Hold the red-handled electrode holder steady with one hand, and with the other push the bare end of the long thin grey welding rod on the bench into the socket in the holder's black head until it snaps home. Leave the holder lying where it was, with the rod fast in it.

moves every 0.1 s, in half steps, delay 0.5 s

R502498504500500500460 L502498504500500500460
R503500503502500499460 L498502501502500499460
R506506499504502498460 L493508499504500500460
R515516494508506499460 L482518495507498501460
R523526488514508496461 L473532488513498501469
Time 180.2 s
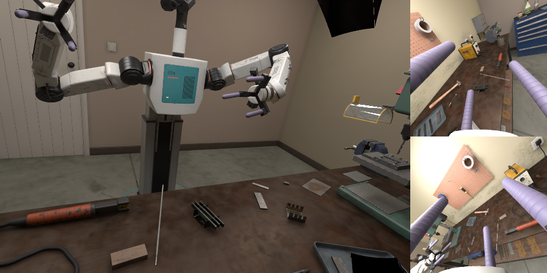C520 R404492397552507415414499448116e325558501 L529527431432507427429519568116e597484565

R533538481520512496500 L462546482520498500500
R540550476525516493500 L450558476524496500500
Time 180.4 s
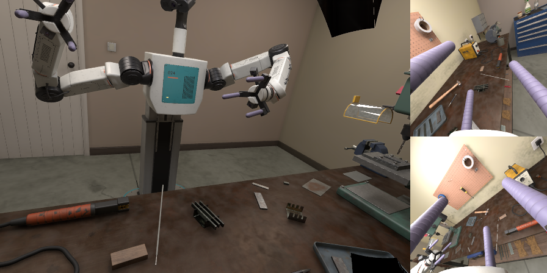C520 R404492397552507415414499448112e325558501 L529527431432507427429519568116e597484565

R545556474529516492500 L443568475529496501500
R547558473530518493500 L440572474530496500500
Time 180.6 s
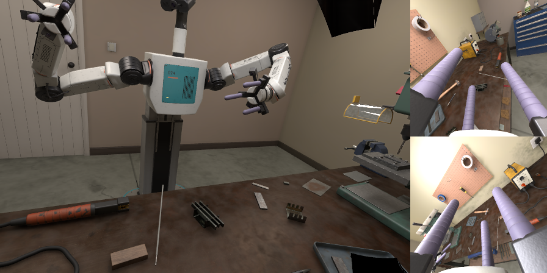C520 R405494397550509414414501449065e325558501 L528529430432509427429517568072e596484564

R547560473532518493500 L439572474530496500500
R548558475531518491500 L439572474532494499500e445484419
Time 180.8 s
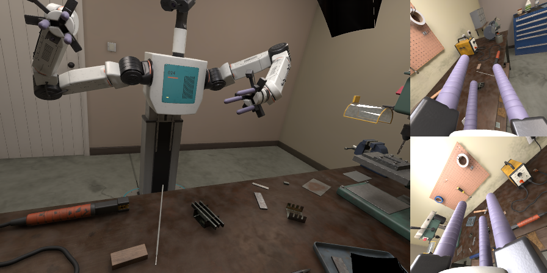C520 R408497395548513413412505453036e324556500 L524533428433513427428513568055e595483561

R549558477530518493500 L439572474532494499500e434482418
R547558477530518493500 L439570474530496500500
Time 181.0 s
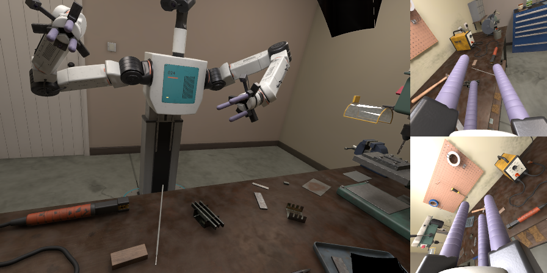C520 R413504391543521412410512459036e324551496 L518540425434520428427506568055e593483555

R549558477531516491500 L439572474530496500500
R551558476531516491500 L439572474530494500500e415498419
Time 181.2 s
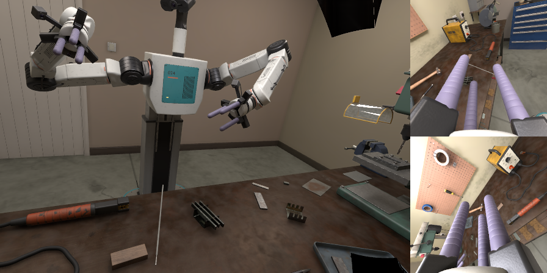C520 R418511388538530412408519467036e324545491 L511548422435529430427498568055e589482547

R549558477530518493500 L439570476530494500500e417508425
R548556479530516493500 L442568477530496500500e415514430
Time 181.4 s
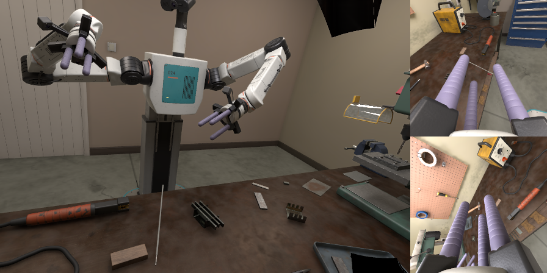C520 R423517385533539414406526476036e326538485 L504557418436537433425489566055e584480538

R548554481529516492500 L447564478529496501500e413518435
R548556479529516492500 L453560481524496500500e412518443
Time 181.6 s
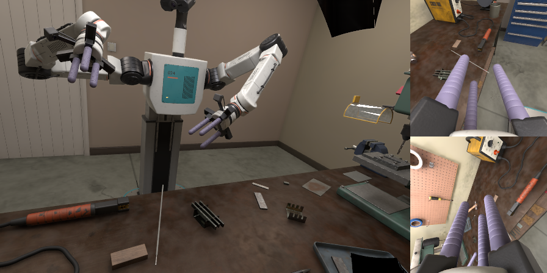C520 R429524381528548417406531486036e329531479 L497565415437545437424482563055e576479529

R549556478530516493500 L467554488517496499500e431520456
R549556478529516492500 L483544496509498500500e466526471
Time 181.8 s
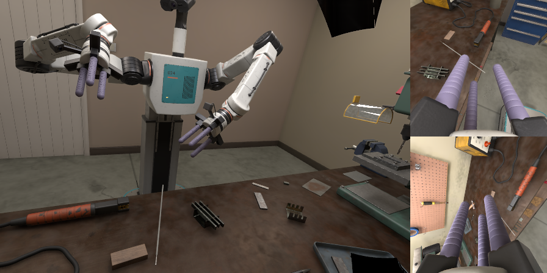C520 R434531378525557422407535496036e333524472 L490573412438552442423474559055e566478520

R552556479531518491500 L496530502
R553554481531518491500 L501518502
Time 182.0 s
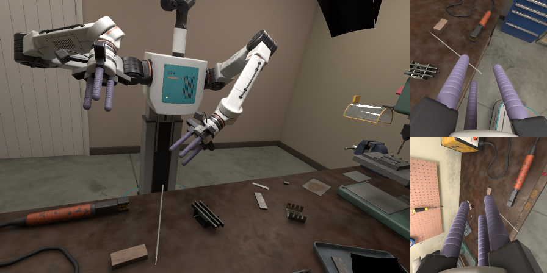C520 R439538376522565427408538506036e338517466 L484581409438559447423468554055e557480513

R552554479529516492500 L502508504
R549556478529516492500
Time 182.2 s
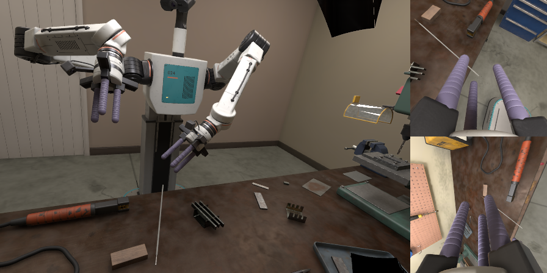C520 R444544373519573434409539516036e344512461 L479588407439563452422463551055e548481507

R549554478529516492500 L499498503
R550554480529518492500
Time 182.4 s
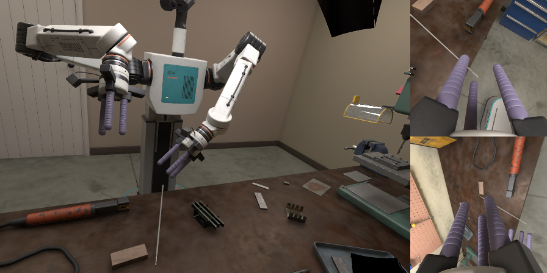C520 R448549370518578440411539524036e351508455 L477592406439564453422462549055e544484504

R550554480529518492500
R552554479529516492500
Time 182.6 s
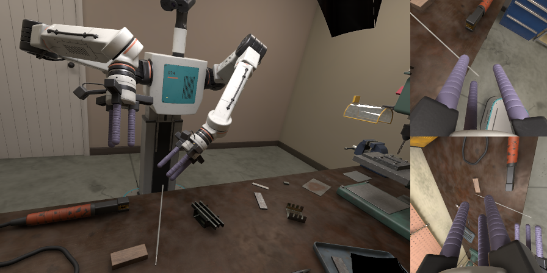C520 R456557367516585451416538538036e358506450 L477595406439564453422461549055e544486503

R552552479529516492500
R550552480529516492500
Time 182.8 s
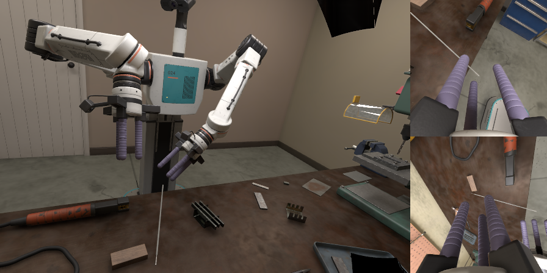C520 R461564364516590460420536548036e366505445 L477595406439564453422462549055e545486503

R543548483525514491500
R533544490515510494500
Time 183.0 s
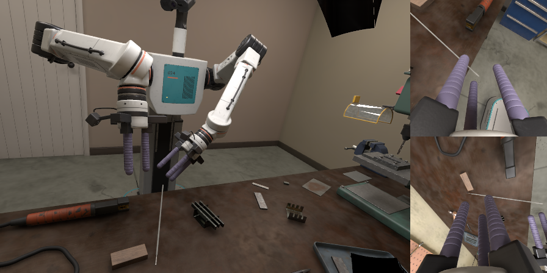C520 R467571362516594469424532557036e375506441 L477595406439564453422462549055e545486503

R520536496507506497500
R508524499
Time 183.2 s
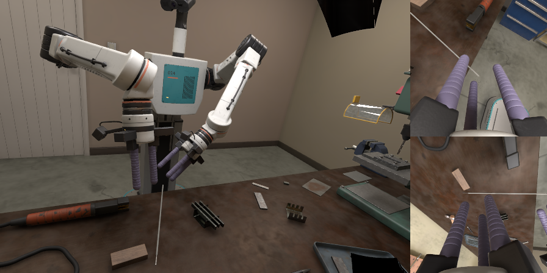C520 R473577359517596480429527565036e384509437 L477595406439564453422462549055e545486503

R503514503
hold
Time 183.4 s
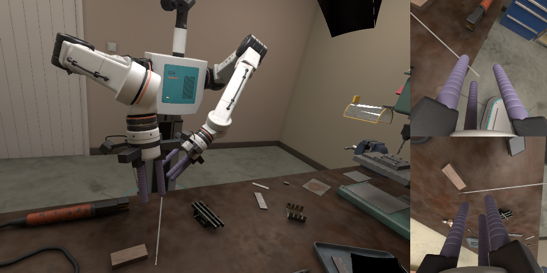C520 R478583357519598490434521572036e394512434 L477595406439564453422462549055e545486503

R501498502500500500500
hold
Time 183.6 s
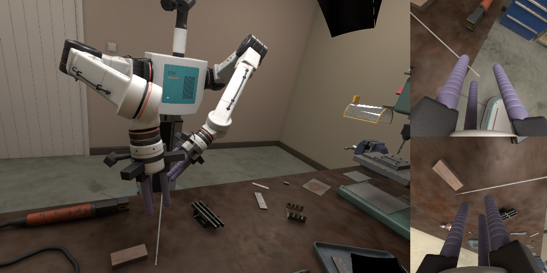C520 R481588355521598494437518575036e400516432 L477595406439564453422462549055e545486503

hold
hold
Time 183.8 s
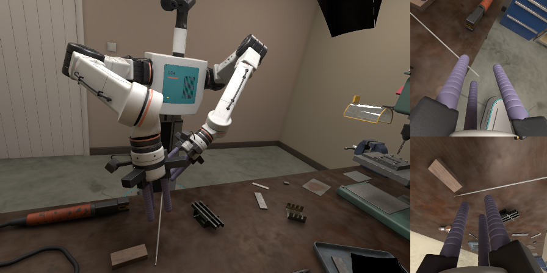C520 R482590355521598495437518576036e403518432 L477595406439564453422462549055e545486503

L500498504
R499496507 L501496506
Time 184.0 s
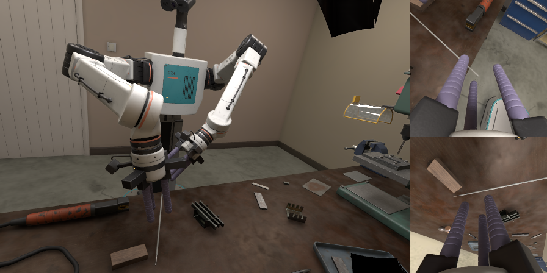C520 R482591355521598495437518576036e402518432 L477595406439564453422462549055e545486503

R499494507 L501496506
hold
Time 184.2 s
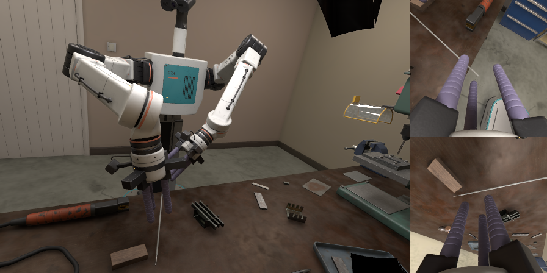C520 R482591355521598495437518576036e403518432 L477595406439564453422462549055e545486503

hold
hold
L498498501
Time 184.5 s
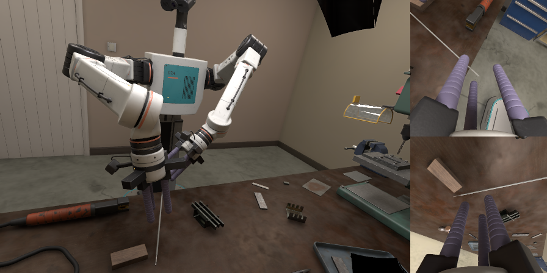C520 R482591355521598495437518576036e403518432 L477595406439564453422462549055e545486503

L497498499
L494500496
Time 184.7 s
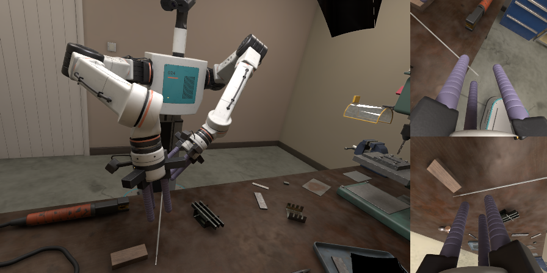C520 R482591355521598495437518576036e402518432 L477594406439564453422462549055e545486503

L490504491
L485506487
L482504484
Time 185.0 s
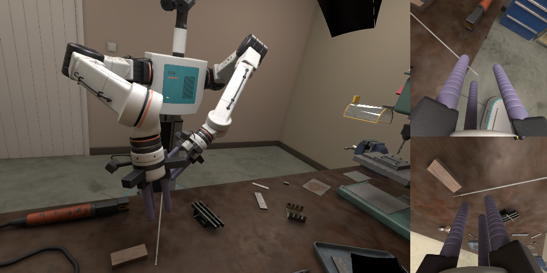C520 R482591355521598495437518576036e402518432 L477594406439564453422462549055e545486503

L479504483
L481504482
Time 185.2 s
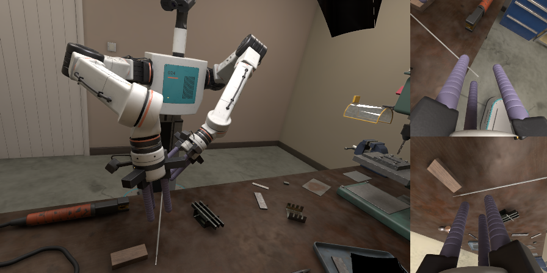C520 R482591355521598495437518576036e402518432 L477594406439564453422462549055e544486503

L490506491500498500500
L498508501
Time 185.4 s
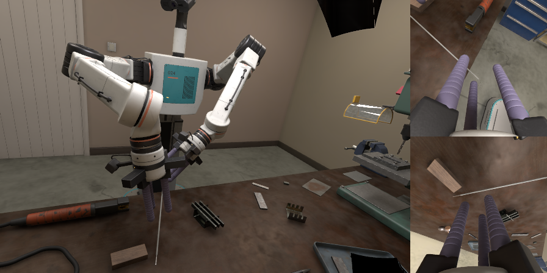C520 R482591355521598495437518576036e402518432 L475595404439564453422462549055e543487502

L502504504
L502502504
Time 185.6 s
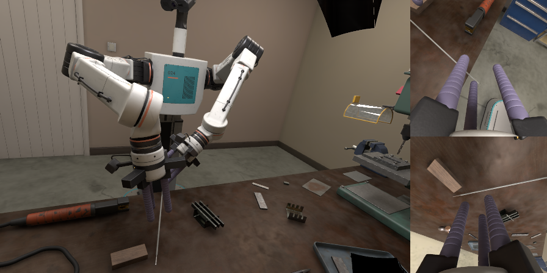C520 R482591355521598495437518576036e402518432 L473596402439564453422462549055e541488500

L501502502
L501502502
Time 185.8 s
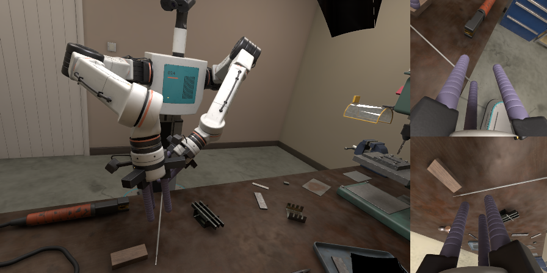C520 R482591355521598495437518576036e402518432 L471597400439564453422462549055e538490499

L502502504
L500504504
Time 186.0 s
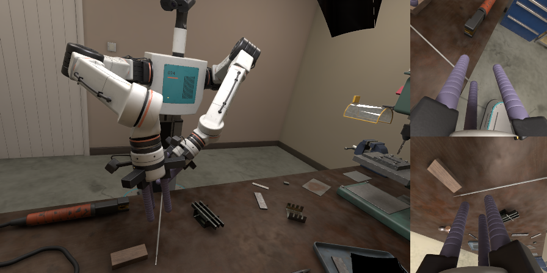C520 R482591355521598495437518576036e402518432 L471598400440564453421461548055e538491498

hold
hold
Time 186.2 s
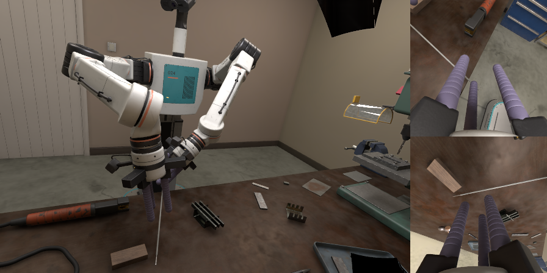C520 R482591355521598495437518576036e402518432 L471598400439564453421461548055e538491498

hold
hold
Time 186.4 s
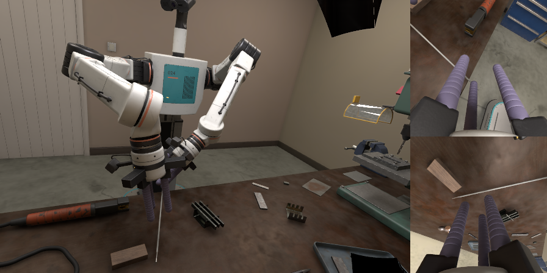C520 R482591355521598495437518576036e402518432 L471599400439564453421461548055e538491498

hold
R502500504
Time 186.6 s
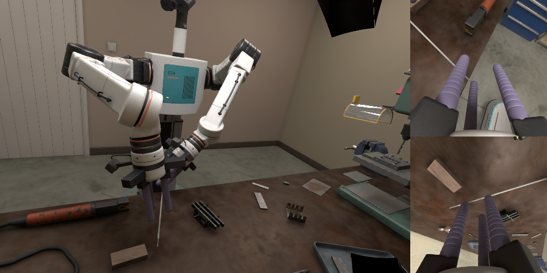C520 R482591355521598495437518576036e402518432 L471599400440564453421462548055e538492498

R502502504
R503508501
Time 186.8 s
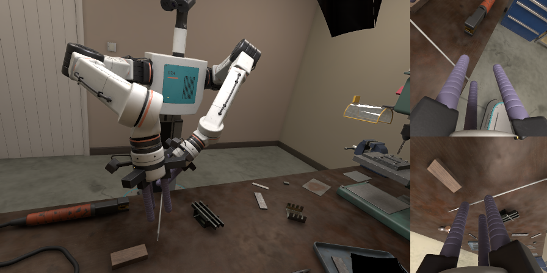C520 R482591355521598495437518576036e402518432 L471599400440564453421462548055e538492498

R503514501
R504520500502500499500
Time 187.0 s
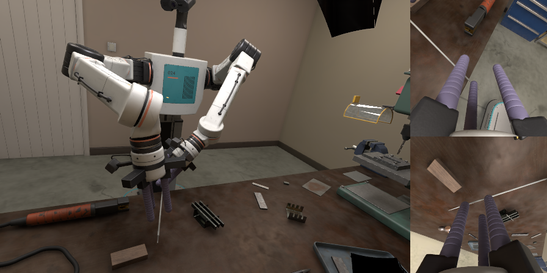C520 R482591355521598495437518576036e402518432 L471599400440564453421462548055e538492498

R504522500503502501500
R504522500503502501500
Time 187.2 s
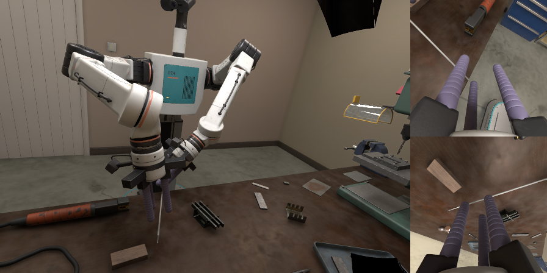C520 R482591355521598495437518576036e402518432 L471599400440564453421462548055e538492498

R504522500
R502516499
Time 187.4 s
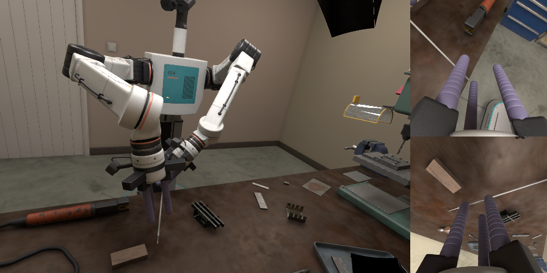C520 R482592355521598495437518576036e403518432 L471599400440564453421462548055e538492498

R503508501500500500500
R502502504
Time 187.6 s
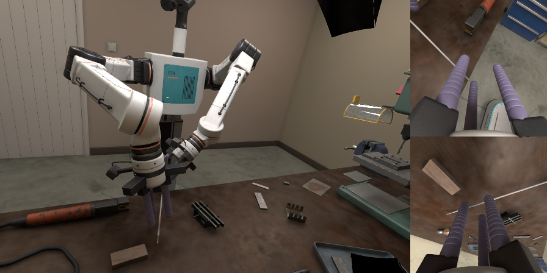C520 R483595355521598496437517576036e404520432 L471599400440564453421462548055e538492498

hold
hold
